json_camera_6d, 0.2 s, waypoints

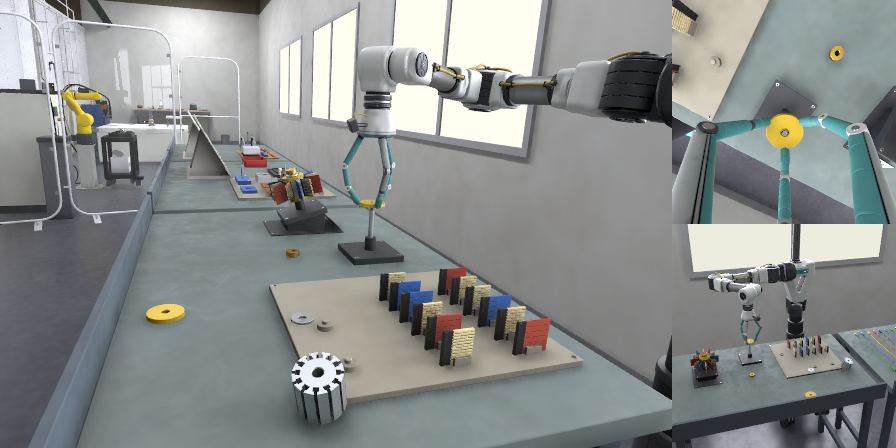R 82 -52 1032, -3 97 26, -32 -25 91, 51, tips 0 -30 198, 27 17 198, -28 18 198. Base. Camera 1179, 4 -97 -25
{"arm": {"position": [0.082, -0.052, 1.032], "rotation": [-0.947, 0.055, -0.317, -0.320, -0.252, 0.913], "gripper": 0.051, "thumb": [0.000, -0.030, 0.198], "index": [0.027, 0.017, 0.198], "middle": [-0.028, 0.018, 0.198]}, "base": [0.000, 0.000, 0.000]}

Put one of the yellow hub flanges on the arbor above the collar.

{"arm": {"position": [0.082, -0.031, 1.037], "rotation": [-0.947, 0.053, -0.317, -0.320, -0.252, 0.913], "gripper": 0.036, "thumb": [0.000, -0.006, 0.192], "index": [-0.010, -0.001, 0.184], "middle": [0.008, 0.000, 0.185]}, "base": [0.000, 0.000, 0.000]}
